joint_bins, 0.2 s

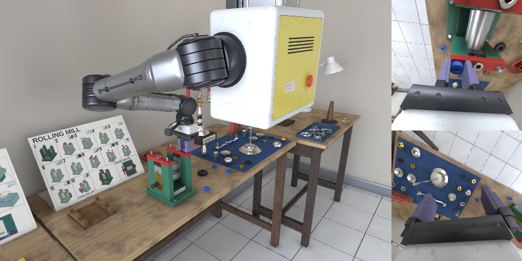R joints -42 121 12 125 96 -71 12, 327 -422 320, -31 -21 -93, -57 82 0, 94. L joints 76 14 -108 113 68 -76 11, 344 -16 203, 0 0 -100, 100 -7 0, 26. Torso joints 488. Base. Camera -376 710 625, 64 -70 -32, -74 -67 -2

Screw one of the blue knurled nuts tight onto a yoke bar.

128 128 128 128 128 128 128 255 139 124 117 128 133 139 53 0 128 128 128 128
